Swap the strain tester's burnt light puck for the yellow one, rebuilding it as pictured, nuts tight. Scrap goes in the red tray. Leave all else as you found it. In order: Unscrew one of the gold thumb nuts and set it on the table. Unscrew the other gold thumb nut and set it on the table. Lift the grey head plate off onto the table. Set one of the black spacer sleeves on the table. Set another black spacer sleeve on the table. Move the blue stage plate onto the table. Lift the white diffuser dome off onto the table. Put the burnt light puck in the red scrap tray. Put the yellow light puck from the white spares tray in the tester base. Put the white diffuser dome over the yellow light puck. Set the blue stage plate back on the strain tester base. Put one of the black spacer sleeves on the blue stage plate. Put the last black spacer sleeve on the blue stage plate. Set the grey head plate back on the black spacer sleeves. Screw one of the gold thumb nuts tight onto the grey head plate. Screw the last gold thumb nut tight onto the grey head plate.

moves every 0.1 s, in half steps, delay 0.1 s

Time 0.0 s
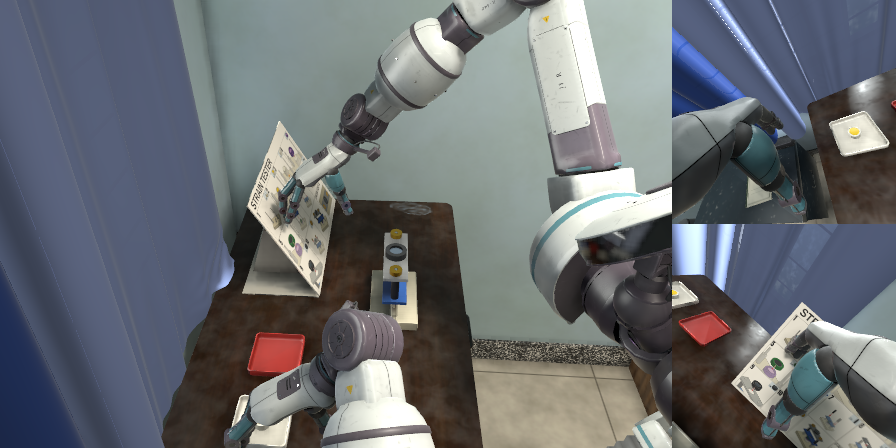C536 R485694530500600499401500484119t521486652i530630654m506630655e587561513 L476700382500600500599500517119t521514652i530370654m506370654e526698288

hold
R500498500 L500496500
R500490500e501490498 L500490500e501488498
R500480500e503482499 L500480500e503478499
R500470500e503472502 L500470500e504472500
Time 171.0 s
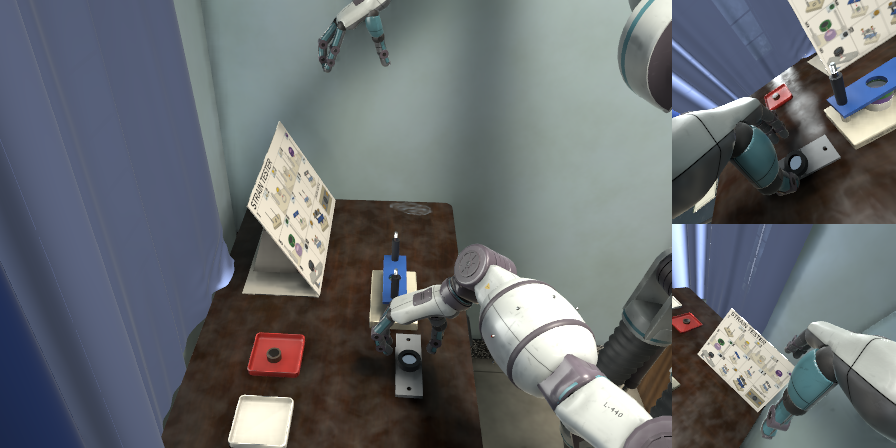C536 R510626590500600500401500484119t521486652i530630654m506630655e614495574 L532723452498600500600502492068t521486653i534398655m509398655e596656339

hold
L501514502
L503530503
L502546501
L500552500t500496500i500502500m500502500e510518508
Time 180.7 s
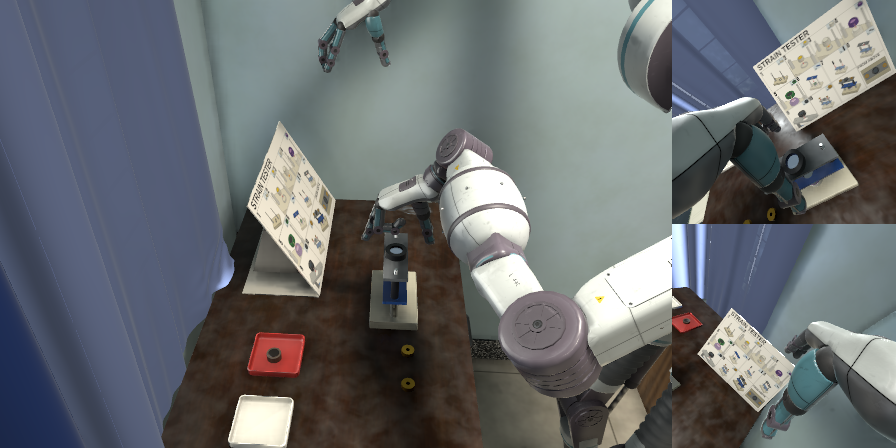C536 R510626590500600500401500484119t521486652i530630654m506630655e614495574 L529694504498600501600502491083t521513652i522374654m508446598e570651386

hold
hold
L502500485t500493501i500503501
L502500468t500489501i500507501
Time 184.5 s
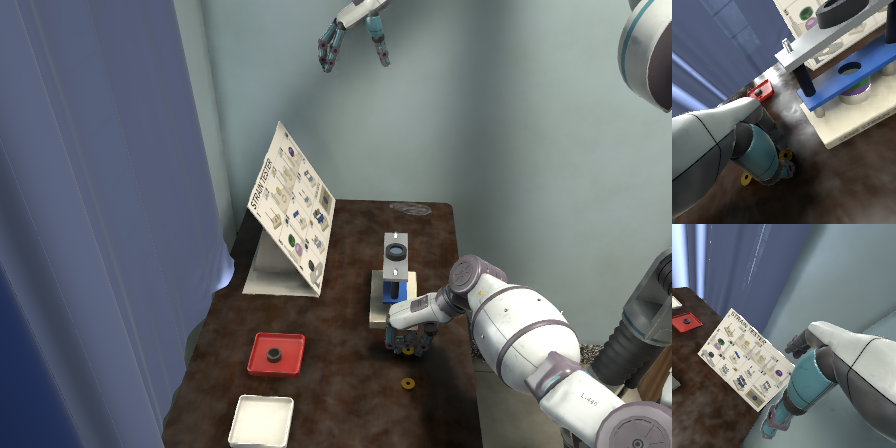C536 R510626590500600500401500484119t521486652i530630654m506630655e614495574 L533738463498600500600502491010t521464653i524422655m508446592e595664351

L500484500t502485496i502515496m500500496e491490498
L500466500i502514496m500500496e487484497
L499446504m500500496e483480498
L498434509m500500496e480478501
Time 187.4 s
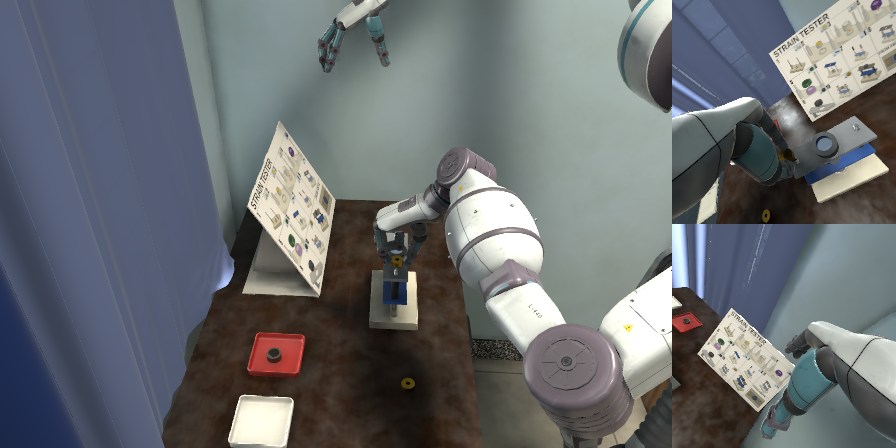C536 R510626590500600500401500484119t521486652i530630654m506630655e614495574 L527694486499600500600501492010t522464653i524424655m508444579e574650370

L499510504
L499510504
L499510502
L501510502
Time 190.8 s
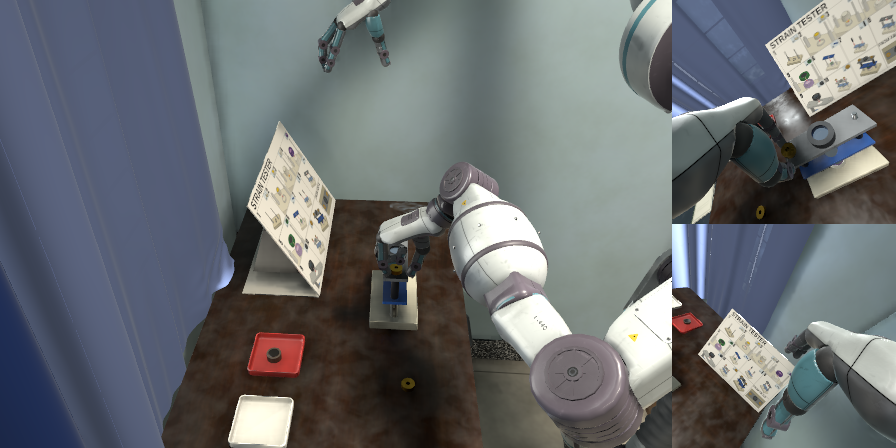C536 R510626589500600500401500484119t521486652i530630654m506630655e614495574 L529701486498600500600502492017t521467653i522414655m509444586e576653369

L472500518m500500503e490492517
L474498472e502490475
L489500441m500500502e513494447
L509500448t496498499m500500502e515500453
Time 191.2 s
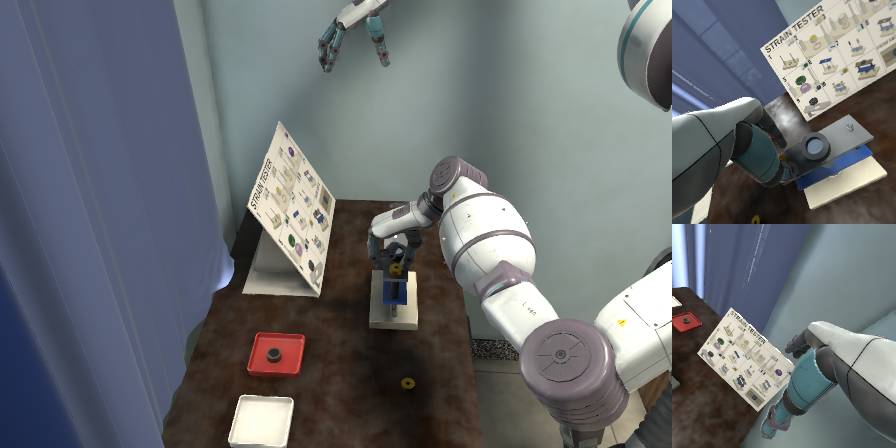C536 R510627591500600499401500484119t521486652i530630654m506630655e614495574 L525701488499600500600501492020t526471654i523416655m509444589e574652373

L526500479t494494499e510506477
L525502526m500501502e499510521
L511500557t500499500e488506551
L488500549
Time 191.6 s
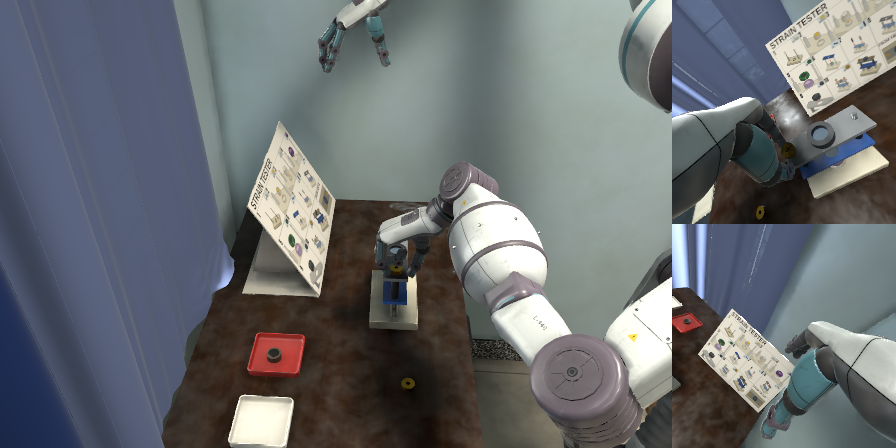C536 R510626590500600500401500484119t521486652i530630654m506630655e614495574 L528701487498600500600502492016t520466653i523415655m509445591e576653369

L471500516t501501500m500501502
L474498472
L489500443e511492448
L510500450e514496451
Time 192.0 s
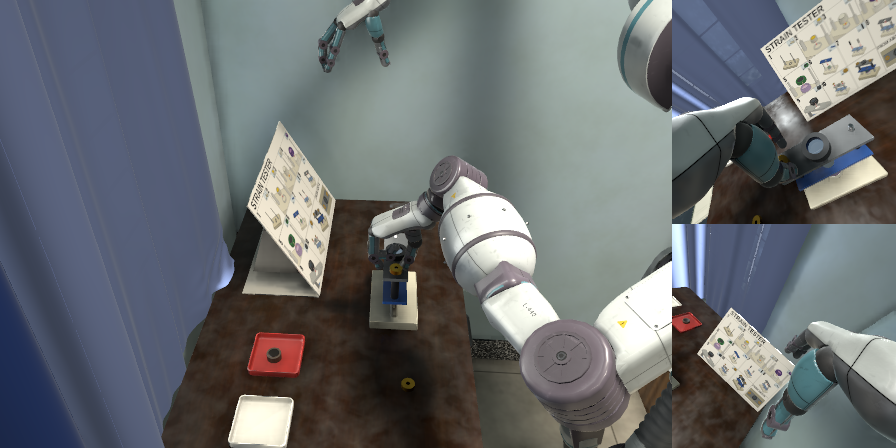C536 R510626591500600500401500484119t521486652i530630654m506630655e614495574 L525701488499600500600501492020t526471654i523416655m509446593e574652373

L526500479t495494499e510502477
L525502526e499508519
L511502557t500499500e488510549
L488500549e486502543
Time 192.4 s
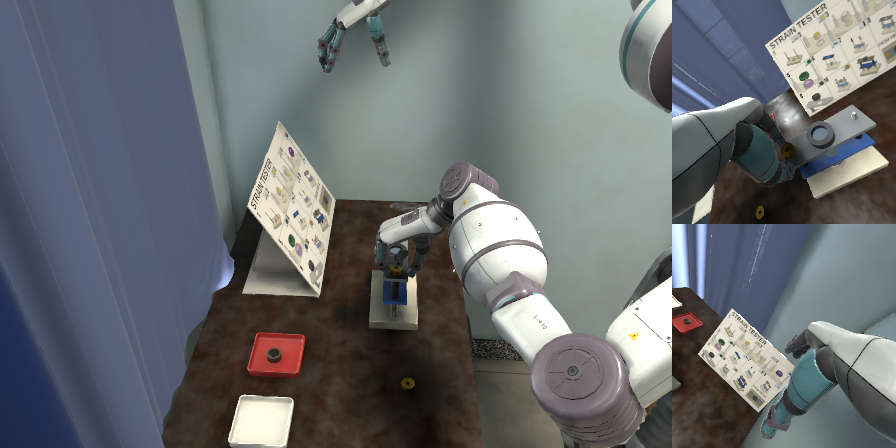C536 R510626590500600500401500484119t521486652i530630654m506630655e614495574 L529701487498600500600502492016t521467653i522414655m509446593e576653369

L471500516e490494517
L474498470e502490475
L489500443e513492447
L510500450e515498453
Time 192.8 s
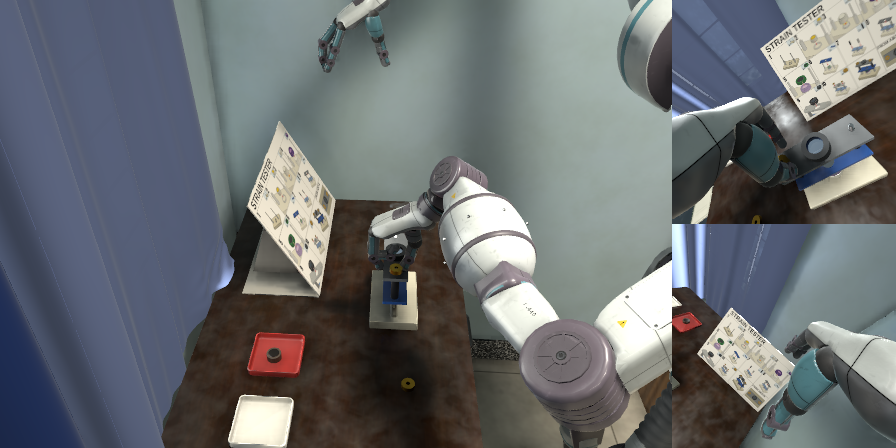C536 R510626591500600500401500484119t521486652i530630654m506630655e614495574 L525701488499600500600501492020t526471654i523416655m509446593e574652373

L526500479t495494499
L525502526
L511500557t500499500
L488500549
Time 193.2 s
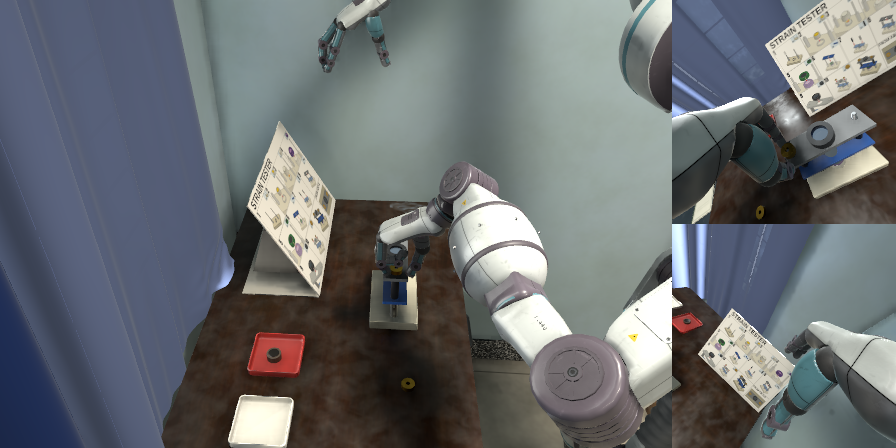C536 R510626590500600500401500484119t521486652i530630654m506630655e614495574 L529701487498600500600502493016t521467653i523415655m509446593e576653369

L471500516t501501500e488490516
L474498472e497484474
L489498443e511490448
L510500450t497497499e517500452
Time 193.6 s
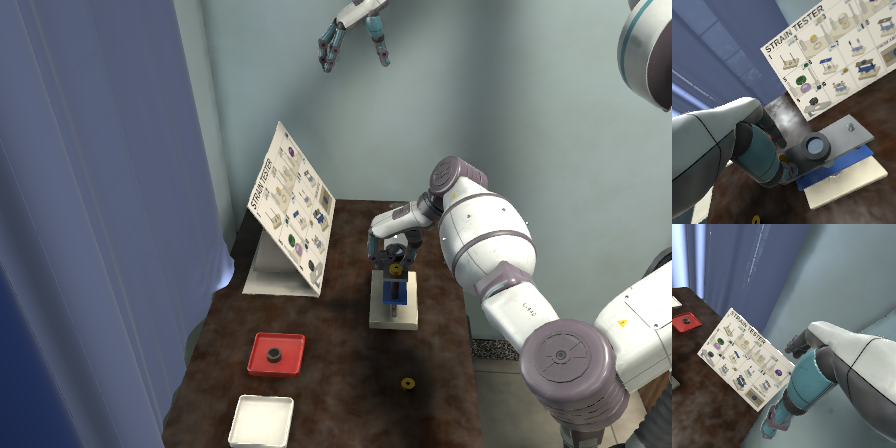C536 R510626591500600500401500484119t521486652i530630654m506630655e614495574 L525701488499600500600501492020t526471654i523416655m509446593e574652373

L526500479t495494499e510506477
L525502526e499510519
L511502557t500499500e488508551
L488500549e486500543
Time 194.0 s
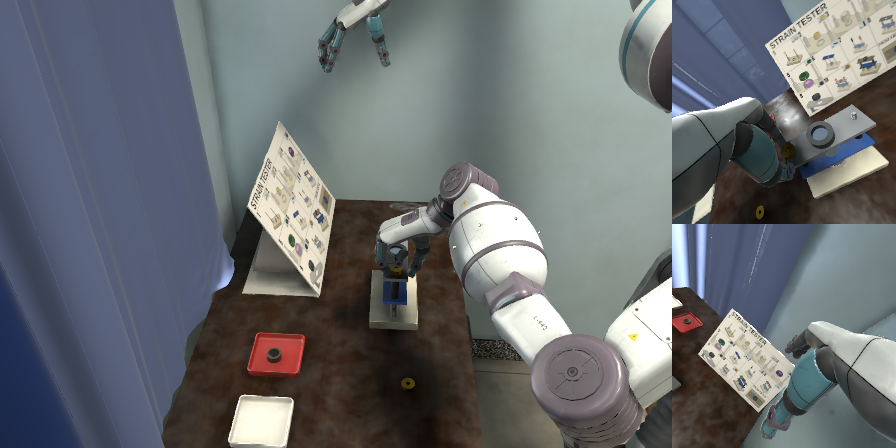C536 R510626590500600500401500484119t521486652i530630654m506630655e614495574 L529701487498600500600502492016t521467653i522414655m509446593e576653369

L471500516e490494517
L474498472e502492475
L489498443e511492448
L510500450
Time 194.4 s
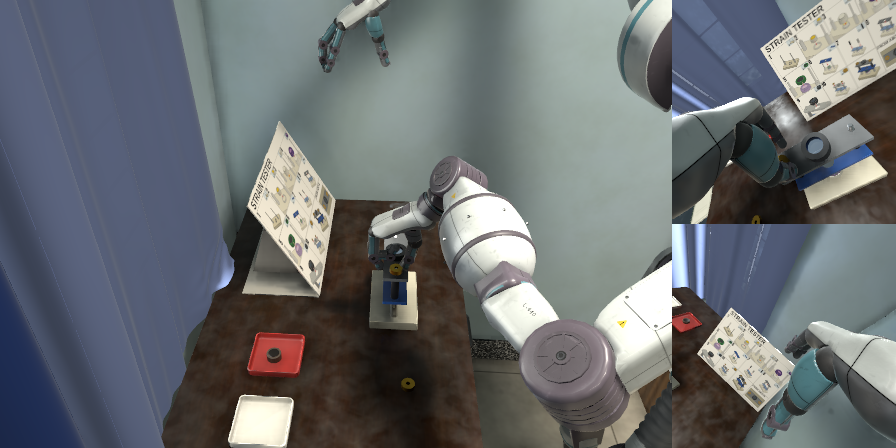C536 R510626591500600499401500484119t521486652i530630654m506630655e614495574 L525701488499600500600501492020t526471654i523416655m509446593e574652373

L526500479t495494499
L525500526
L510502555t500499500
L487500547t501501500e484496543
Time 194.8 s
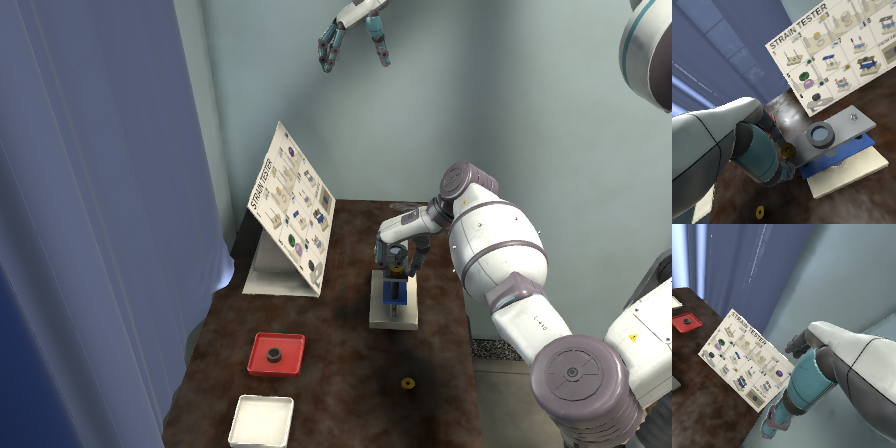C536 R510626590500600500401500484119t521486652i530630654m506630655e614495574 L529701487498600500600502493016t521466653i522414655m509446593e576653369

L471500516e488488516
L474498472e500488475
L489500443e513494447
L510500450t497497500e515500453
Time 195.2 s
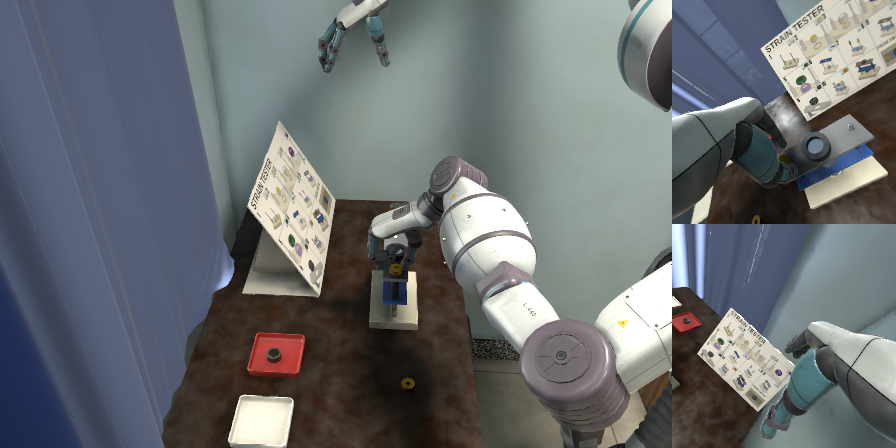C536 R510627591500600500401500484119t521486652i530630654m506630655e614495574 L525701488499600500600501492020t525471654i523416655m509446593e574652373

L526500481t495494499e511504479
L525502526e499510521
L512500555t500499500e489508546
L496500532t501500500
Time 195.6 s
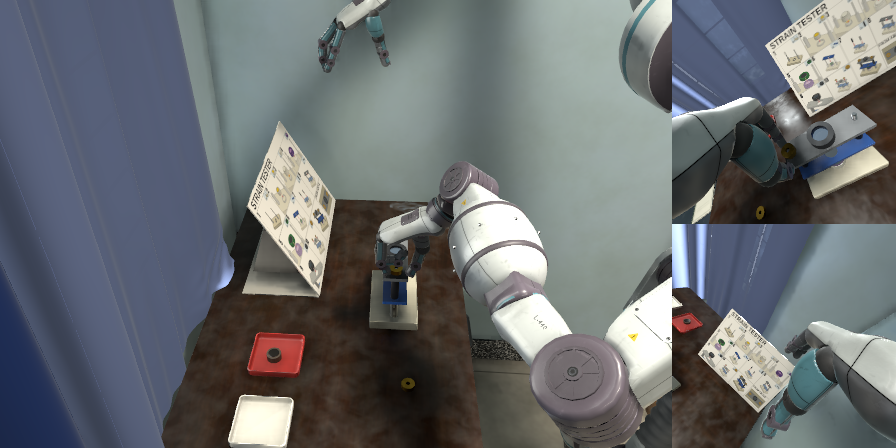C536 R510626590500600500401500484119t521486652i530630654m506630655e614495574 L529701487498600500600502492016t520467653i523415655m509446593e576653369

L483500492
L484498477
hold
hold
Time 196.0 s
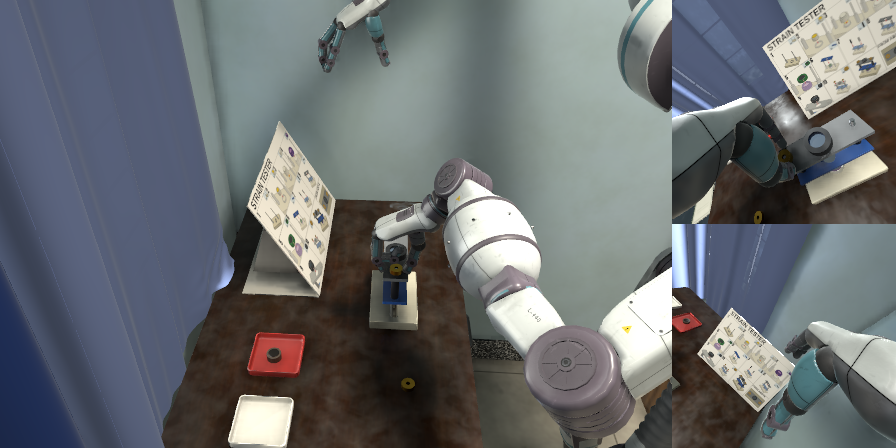C536 R510626590500600500401500484119t521486652i530630654m506630655e614495574 L527701487499600500600501492016t522468653i523416655m509446593e575653371

hold
hold
hold
hold
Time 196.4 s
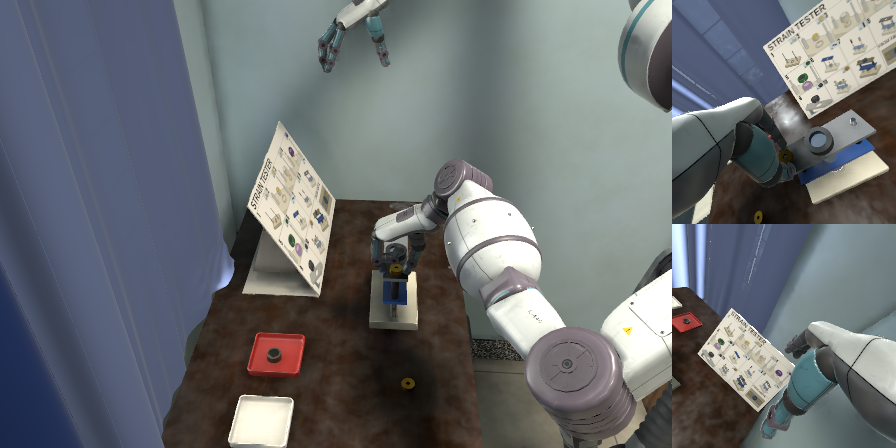C536 R510626591500600500401500484119t521486652i530630654m506630655e614495574 L526701487499600500600501492016t521468653i523416655m509446593e575653371

hold
L508500483
L516500475
L517500508
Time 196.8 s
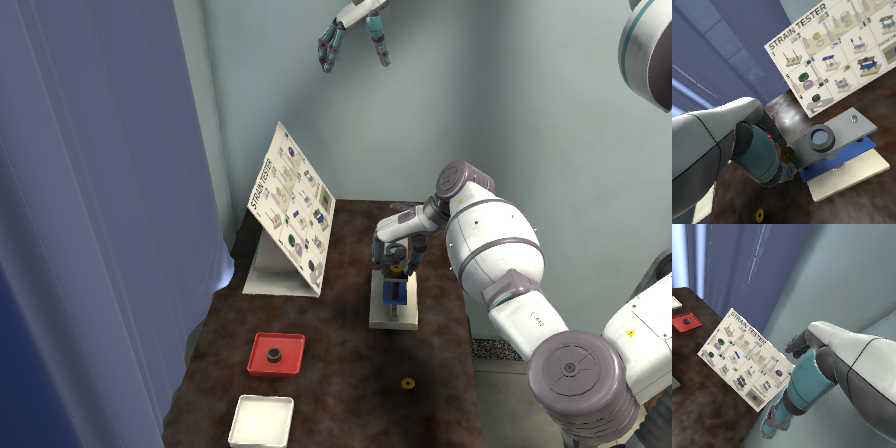C536 R510626590500600500401500484119t521486652i530630654m506630655e614495574 L528701485499600500600501492016t521467653i523416655m509446593e576653370

L508500546e488502540
L487500547e484496541
L470500518500500500500i500504499e489492515
L473500476i500501500e502492475
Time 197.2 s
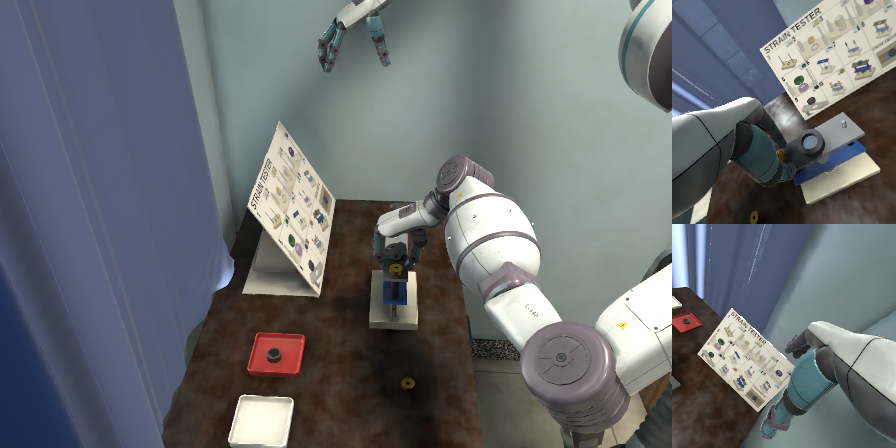C536 R510626590500600500401500484119t521486652i530630654m506630655e614495574 L527701491499600500600501492016t521467653i523416655m509446593e575653374

L490500445e511492448
L512498449
L525500477t495495499
L525502525
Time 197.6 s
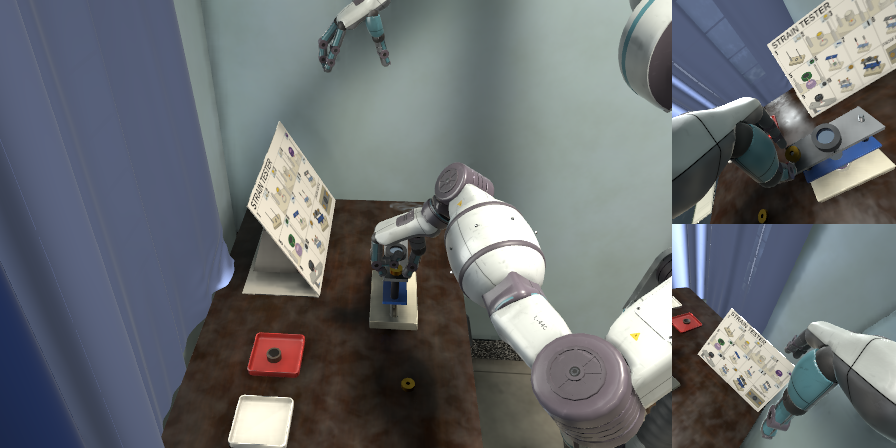C536 R510626590500600500401500484119t521486652i530630654m506630655e614495574 L527701483498600500600502493016t522468653i523417655m509446593e576652368

L511502557t500499500
L488500551t501500500
L472500520e486490518
L472498472e496484476
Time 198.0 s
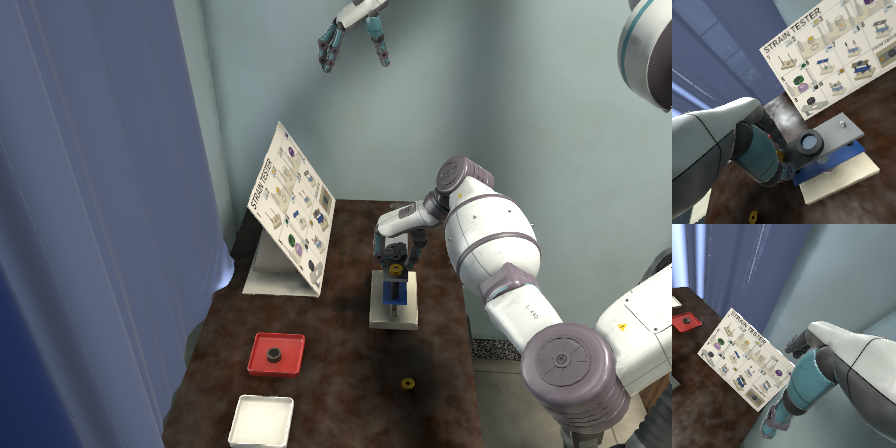C536 R510627591500600500401500484119t521486652i530630654m506630655e614495574 L527701491499600500600501492015t521467653i523416655m509446593e575654374

L489498443e511490448
L512500449e517498452
L526500479t495495499
L525502526
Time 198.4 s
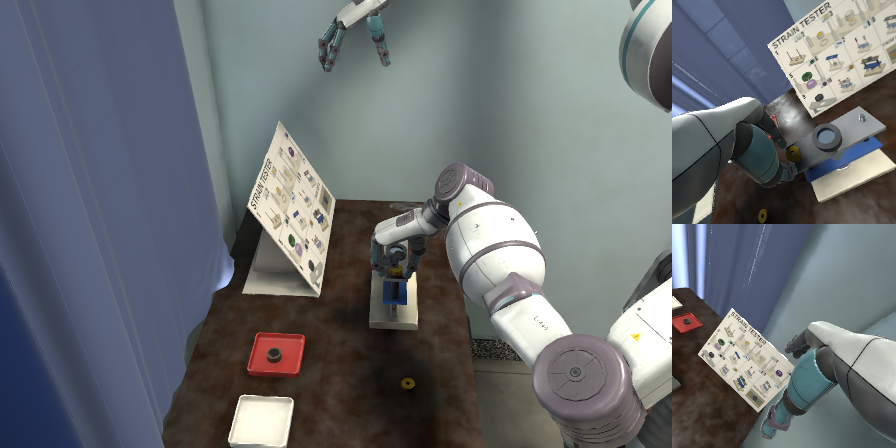C536 R510626590500600500401500484119t521486652i530630654m506630655e614495574 L527701483498600501600502493016t522468653i523417655m509446593e576652367

L511502559t500499500
L488500551t501500500
L472500518e488490518
L474498472e497486474
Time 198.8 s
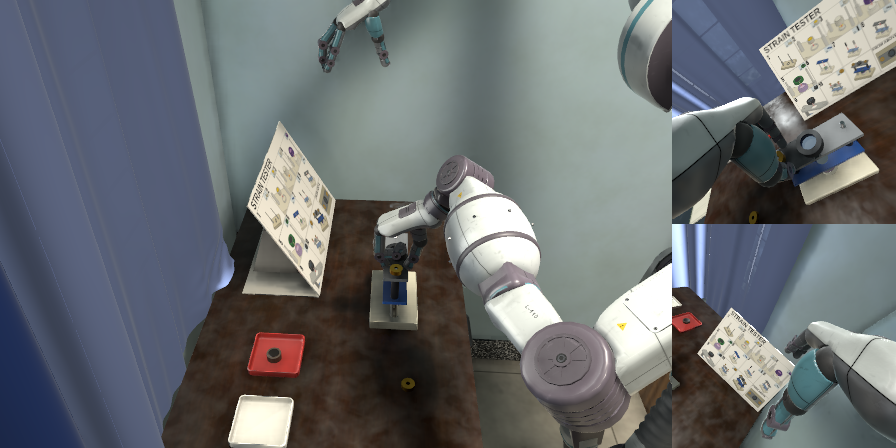C536 R510627591500600500401500484119t521486652i530630654m506630655e614495574 L527701492499600500600501492015t521467653i523416655m509446593e575654374

L489498443e509490448
L512500449
L524500479t495496499
L525502526t498498500
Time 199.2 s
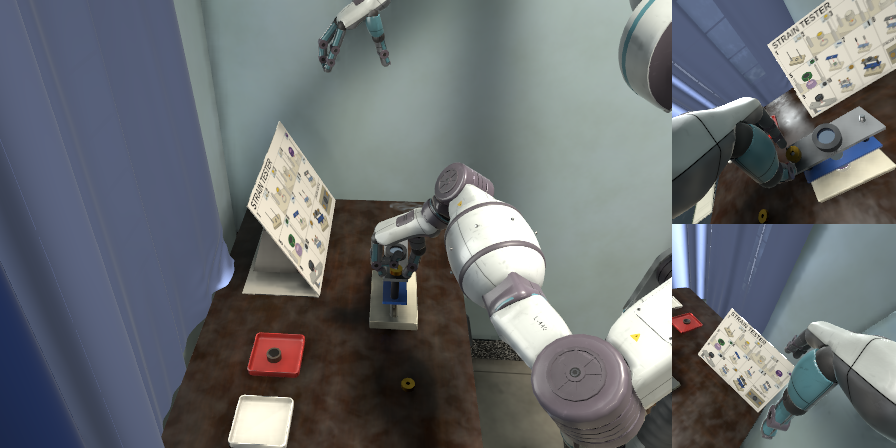C536 R510626590500600500401500484119t521486652i530630654m506630655e614495574 L527701483498600500600502493017t522468653i523417655m509446593e576652368

L513502559t500499500
L488500549e484498543
L472500518e488488516
L472498472e500488475
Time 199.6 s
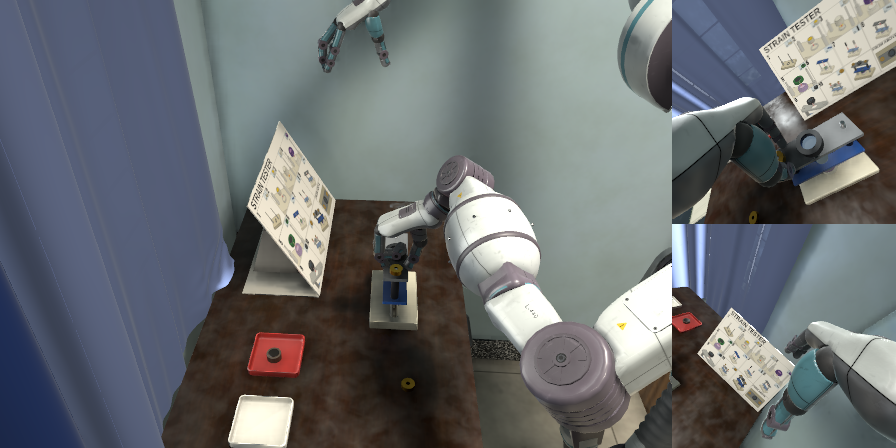C536 R510627591500600500401500484119t521486652i530630654m506630655e614495574 L527701491498600500600502492015t521467653i523416655m509446593e575654374

L489500443e512494449
L512500449e515500453
L526500479t495495499e511504479
L525500526e499508521
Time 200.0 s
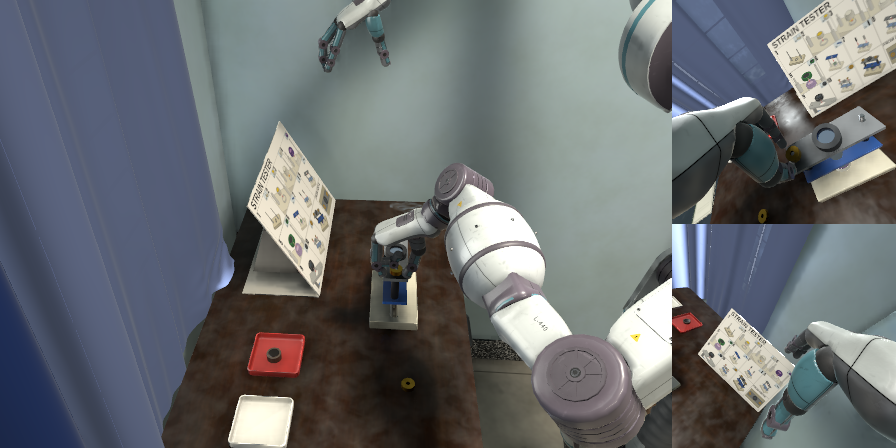C536 R510626590500600500401500484119t521486652i530630654m506630655e614495574 L527701483498600501600502492016t522468653i523417655m509446593e576652368

L511502557t500499500e488508551
L488500551t501500500
L472500518
L474498472
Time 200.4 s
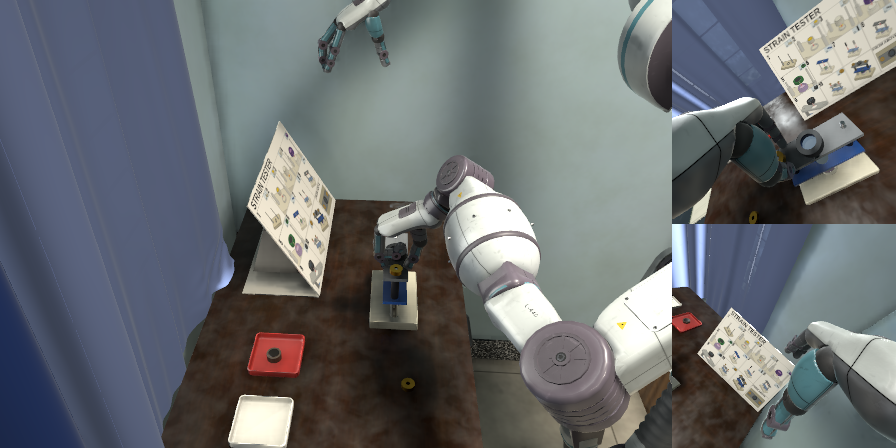C536 R510627591500600500401500484119t521486652i530630654m506630655e614495574 L527701492499600500600501492015t521467653i523416655m509446593e575654374

L489500443
L512500449e512496451
L526500479t495495499
L525502526
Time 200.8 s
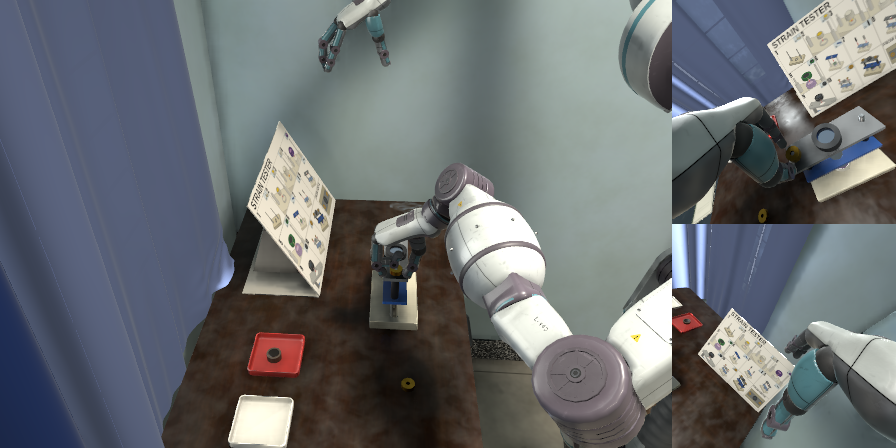C536 R510626590500600500401500484119t521486652i530630654m506630655e614495574 L527701483498600500600502493016t522468653i523417655m509446593e576652368

L511502559t500499500
L488500549
L472500518t501501500e488488518
L472498472e498484476
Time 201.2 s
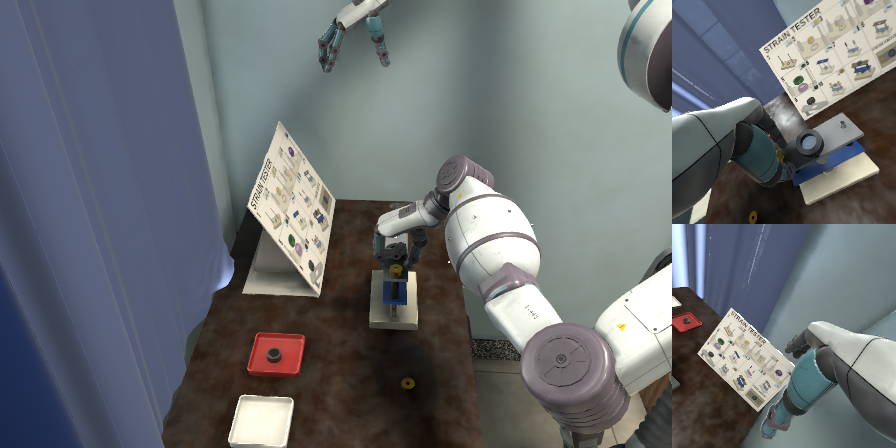C536 R510627591500600500401500484119t521486652i530630654m506630655e614495574 L527701491499600500600501492015t521467653i523416655m509446593e575654374

L489498443e511490448
L512500449
L526500479t495495499
L525502526t498497500
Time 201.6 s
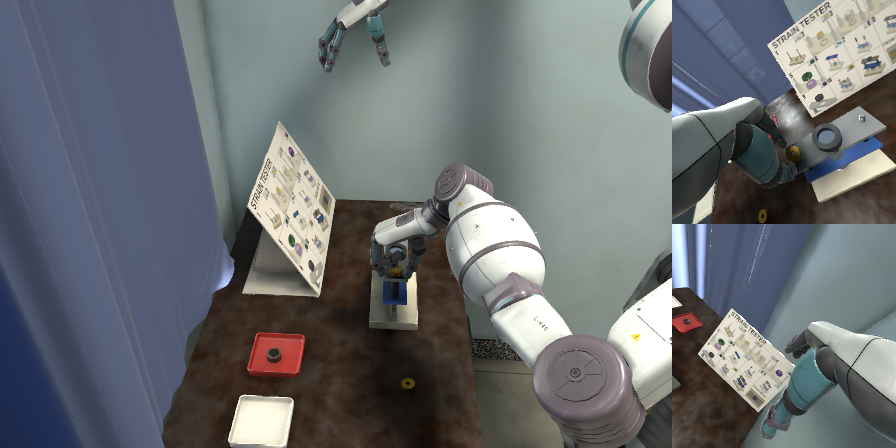C536 R510626590500600500401500484119t521486652i530630654m506630655e614495574 L527701483498600500600502492017t522469653i523417655m509446593e576652368

L513502559t500499500
L488500551e482496544
L472500518
L472498472
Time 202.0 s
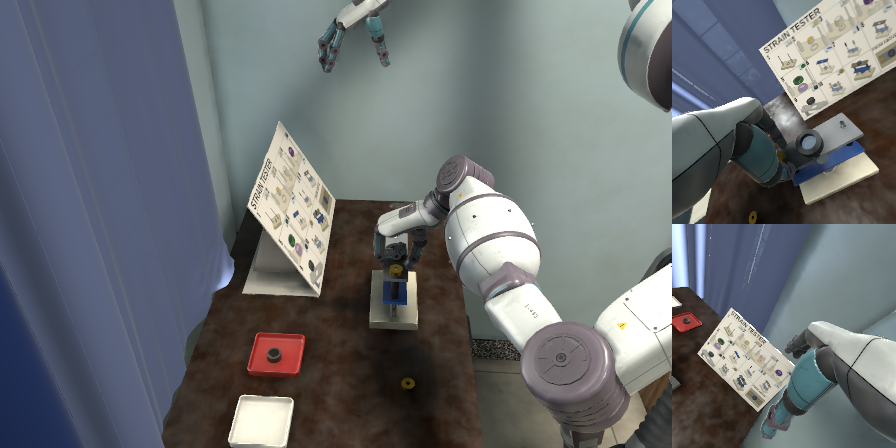C536 R510627591500600500401500484119t521486652i530630654m506630655e614495574 L527701492498600500600502492015t521467653i523416655m509446593e575654374

L489500443
L512500449
L526500479t495495499
L525502526e497504519
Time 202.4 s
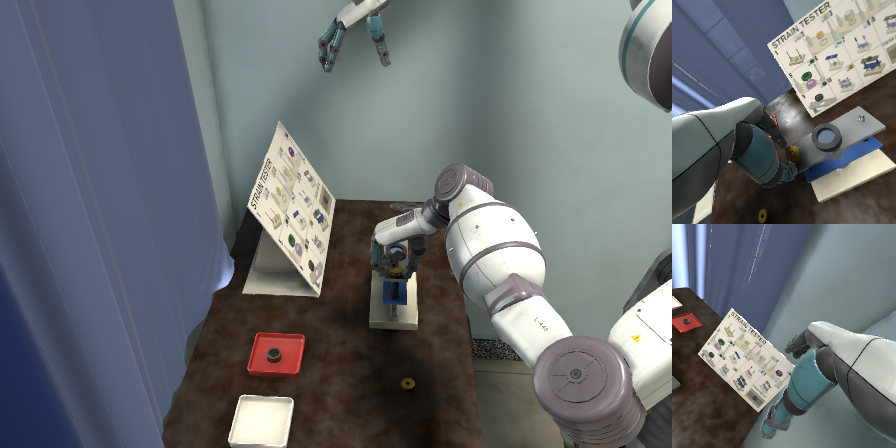C536 R510626590500600500401500484119t521486652i530630654m506630655e614495574 L527701483498600500600502492017t522468653i523417655m509446593e577653368

L511500557t500499500e484502550
L488498549e482498544
L473502517e490494517
L472498472
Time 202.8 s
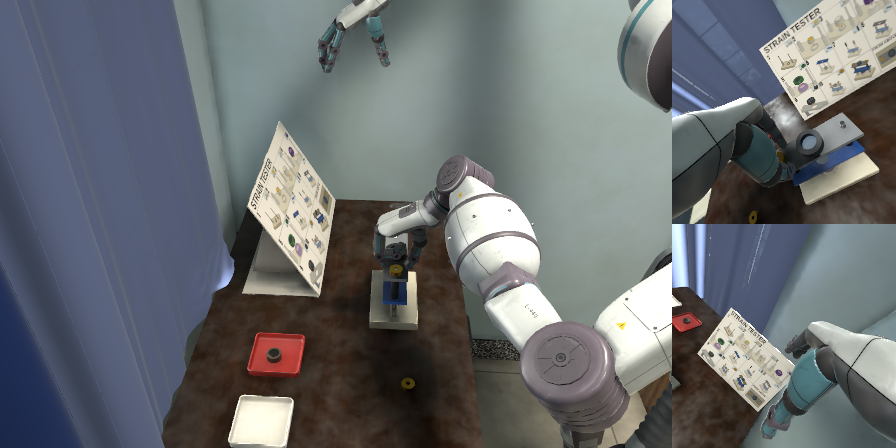C536 R510627591500600500401500484119t521486652i530630654m506630655e614495574 L527701491499600500600501492015t521467653i523416655m509446593e575654374

L486498446
L504500466
L513500503t495494499
L511502520
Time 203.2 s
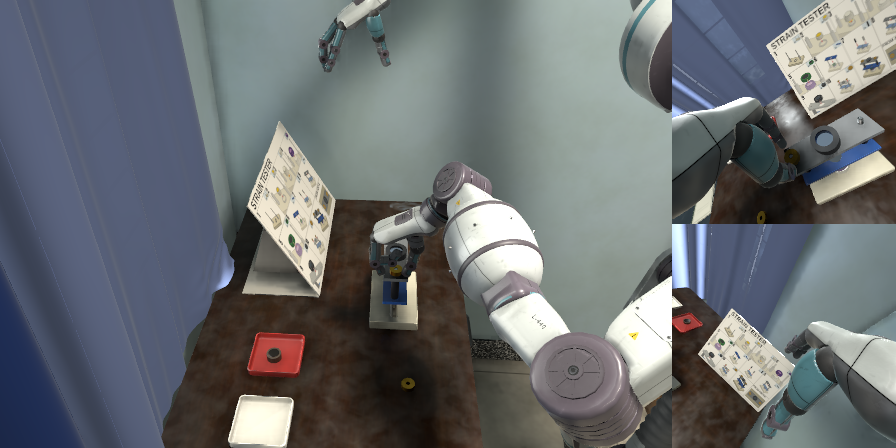C536 R510626590500600500401500484119t521486652i530630654m506630655e614495574 L526701485498600501600502492017t522469654i523417655m509446593e576653369

L505502511
Lt501500500
hold
hold
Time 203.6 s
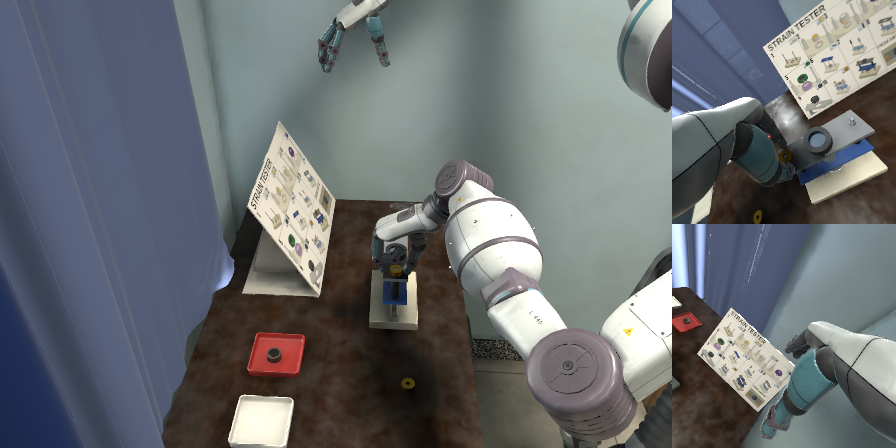C536 R510626591500600500401500484119t521486652i530630654m506630655e614495574 L527701487498600500600502492015t521467653i523417655m509446593e576654371

L500500500
hold
hold
hold
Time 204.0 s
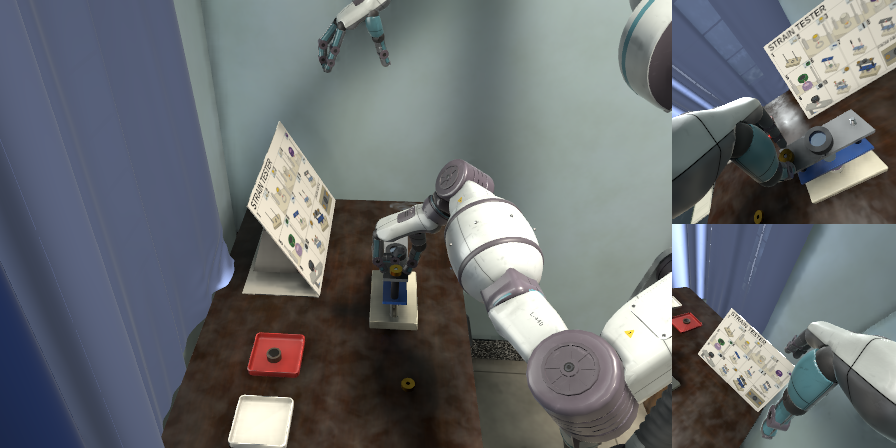C536 R510626590500600500401500484119t521486652i530630654m506630655e614495574 L527701487499600500600502492015t521467653i523417655m509446593e576654371

hold
L508500483e501494481
L514500476
L512500507
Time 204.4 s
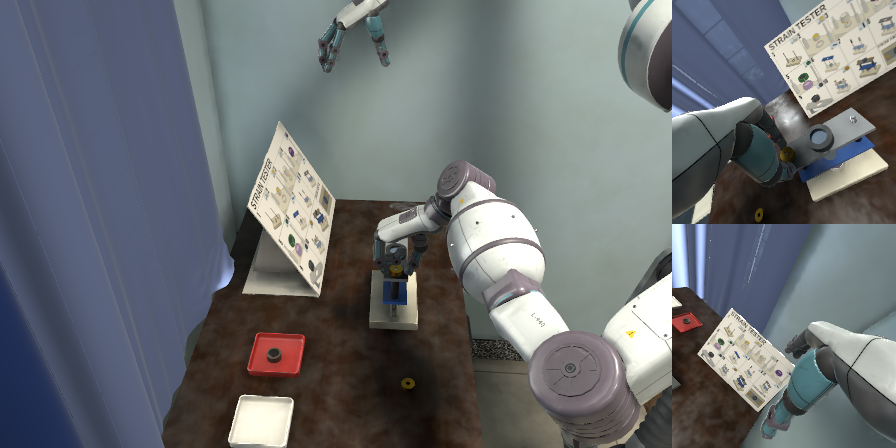C536 R510626590500600500401500484119t521486652i530630654m506630655e614495574 L528701485498600500600502492015t521467653i523416655m509446593e576653370

L505500544500502500500
L489500546
L472502520i500503499
L473500474e498488478
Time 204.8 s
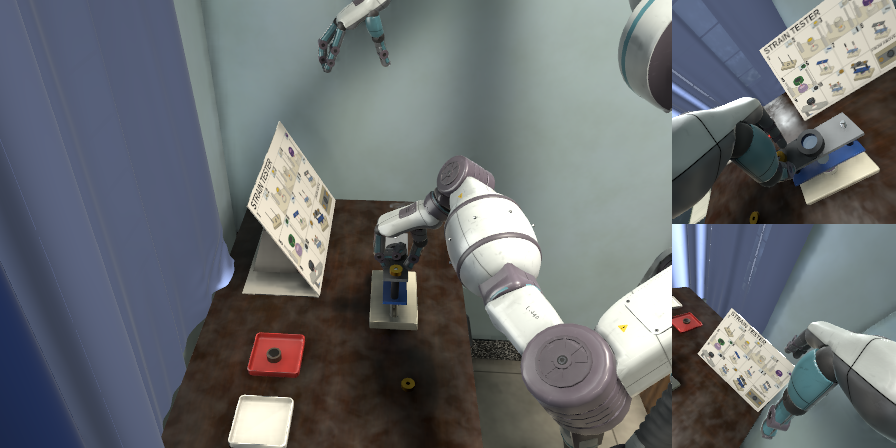C536 R510626590500600500401500484119t521486652i530630654m506630655e614495574 L527701491498600500600502492015t521467653i523416655m509446593e575654374

L488500445e510488450
L512500449e515496455
L525500477t495495499i500499500e511504479
L525502525e497510521
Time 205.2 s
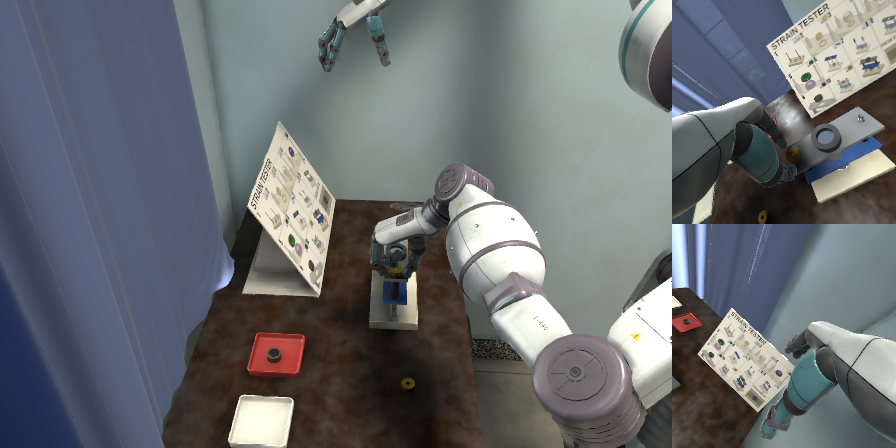C536 R510626590500600500401500484119t521486652i530630654m506630655e614495574 L527701483498600500600502492016t522468653i523417654m509446593e576652368

L511502557t500499500e487510553
L488500551i500501500e485500547
L472500520i500503500
L474498472i500501500
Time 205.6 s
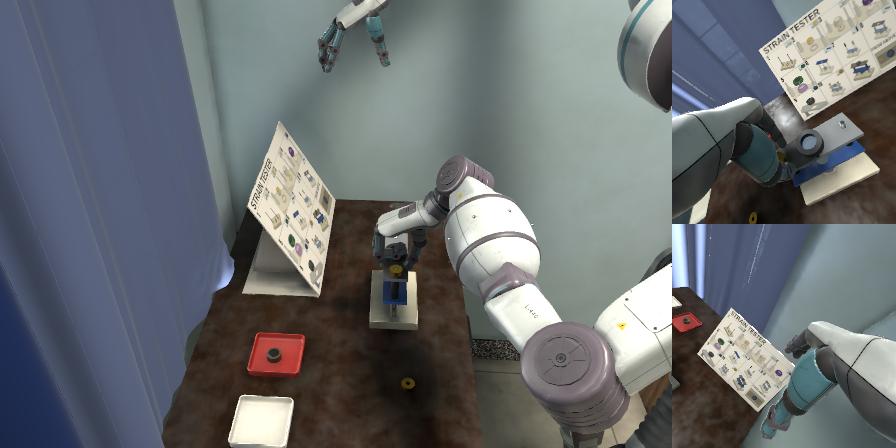C536 R510626591500600500401500484119t521486652i530630654m506630655e614495574 L527701492498600500600502492015t521467653i523416655m509446593e575654374

L489498443t500501500
L512500449
L526500479t495495499e509500479
L525502526e495504520
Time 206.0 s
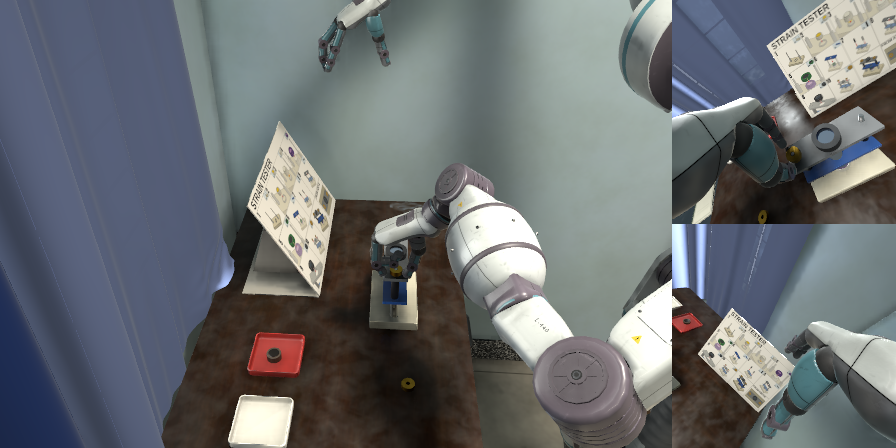C536 R510626590500600500401500484119t521486652i530630654m506630655e614495574 L527701483498600501600502492017t522469654i523417655m509446593e577653368

L509500558t500499500e484504552
L488502549
L472500518
L474498472
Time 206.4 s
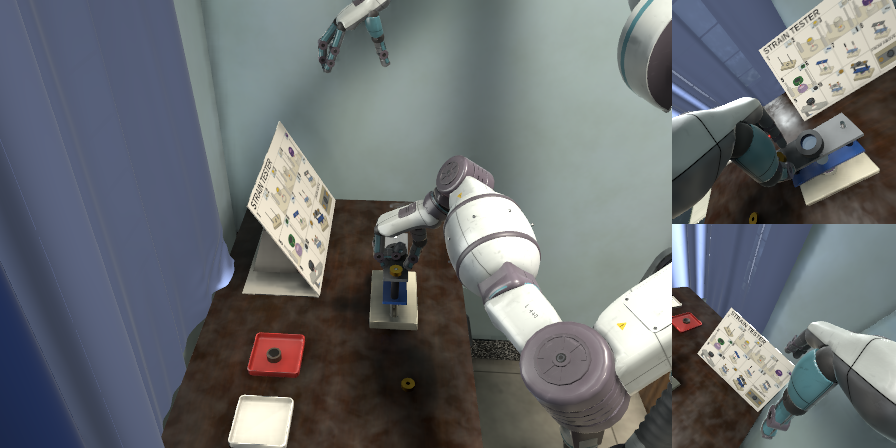C536 R510627591500600500401500484119t521486652i530630654m506630655e614495574 L527701492498600500600502492016t521467653i523416655m509446593e575654374

L489500443
L512500449e513496453
L526500479t495495499
L525500526
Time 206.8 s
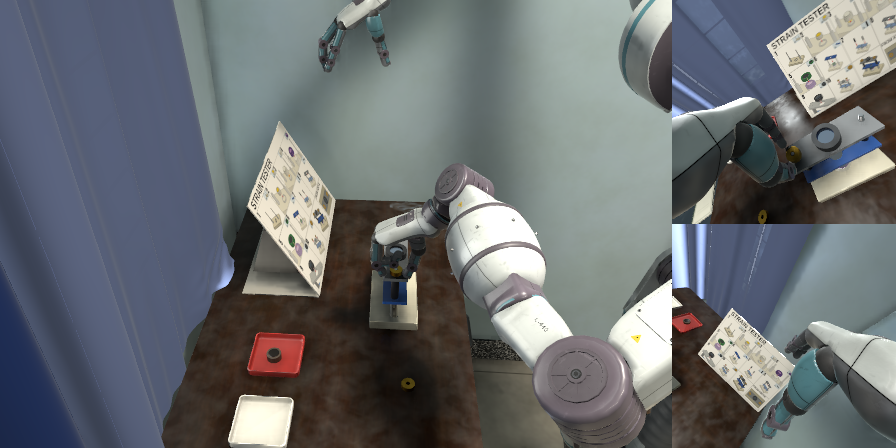C536 R510626590500600500401500484119t521486652i530630654m506630655e614495574 L527701483498600501600502492017t522468654i523416655m509446593e576653367

L513502557t500499500
L488502549
L472500518t501500500e489490519
L472498472e498484478
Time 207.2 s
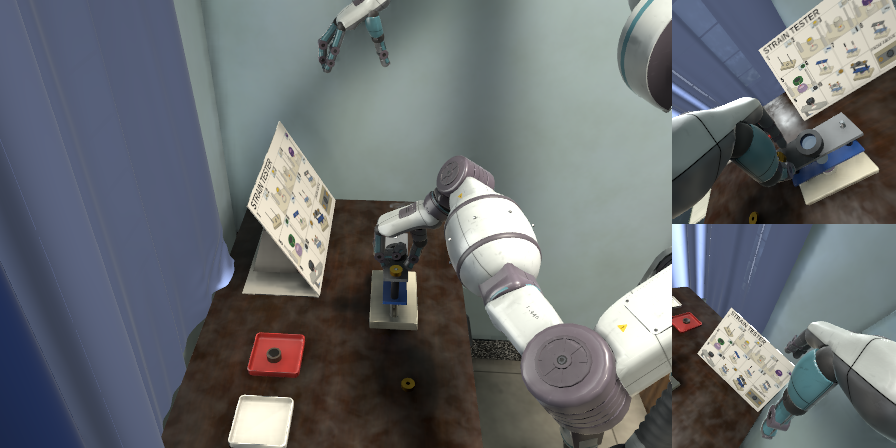C536 R510627591500600500401500484119t521486652i530630654m506630655e614495574 L527701492498600500600502492015t521467653i523416655m509446593e575654374

L488498445e508490452
L504502466e509500471
L511502501t494495499
L511500518t497496499
